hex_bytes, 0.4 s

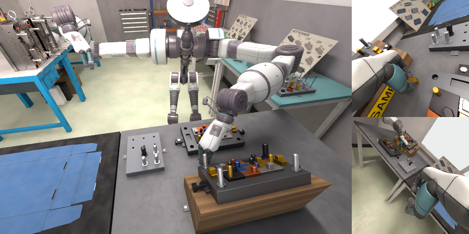R -447 326 791, 0 100 -1, 57 0 -82, 10, tips 24 37 133, 26 80 136, 9 54 93. L 113 533 375, -4 100 -7, 51 8 85, 2, tips 21 -43 152, 24 -75 154, 9 -54 85. Base. Camera 573, -1 64 77, 100 1 0

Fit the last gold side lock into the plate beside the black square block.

800800800800800800EB08008008008008008008008008007FD7F0742800800800FFF8008008008008008008017FE7CE800800800
